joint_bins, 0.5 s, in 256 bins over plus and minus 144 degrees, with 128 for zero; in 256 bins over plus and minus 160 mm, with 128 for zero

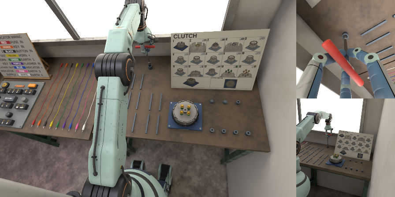R joints -1 50 40 0 80 -116, 656 13 162, 0 0 -100, -46 89 0, 4, tips 0 -8 146, 9 5 147, -10 6 146. Torso joints 236. Base. Camera 21 -212 810, 45 23 -87, 15 -97 -18

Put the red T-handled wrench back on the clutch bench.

128 129 126 128 129 128 0 128 128 128 128 128 128 128 128 128 128 128 128 128
